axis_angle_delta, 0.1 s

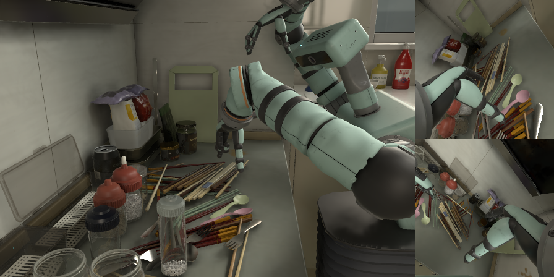R 404 -9 362, 0 0 -100, 100 0 0, 81, tips 13 -10 103, 18 89 104, 3 90 105. L 486 221 142, 0 0 -100, -56 83 0, 58, tips 13 9 104, 13 -86 105, 5 -37 63. Camera 422 949 417, 14 -95 -29, -99 -14 -2

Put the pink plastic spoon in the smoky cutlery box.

right position: 0.0 0.0 0.0
left position: 0.0 0.0 -1.6; rotation: 0.67 0.06 -0.74 0.3; gripper: 3.7; thumb: 0.0 -1.2 -0.6; index: 0.0 1.1 -0.7; middle: 0.0 0.0 0.0
